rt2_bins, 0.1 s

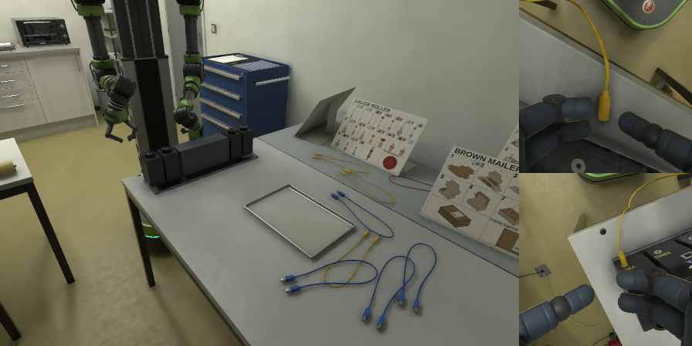R 411 -228 907, 9 13 -99, 10 98 14, 19, tips 0 -18 130, 12 17 130, -12 18 130. L 368 107 752, 7 3 -100, -55 83 -2, 21, tips 0 20 129, 12 -18 130, -12 -19 130. Base. Camera 1729 -345 1479, -73 45 -51, 50 86 3

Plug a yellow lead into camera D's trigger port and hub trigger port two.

0 128 128 128 128 128 128 217 128 128 128 128 128 128 128 128 128 129 128 122 128 128 128 211 128 128 128 128 128 128 128 128 128 128 128 128
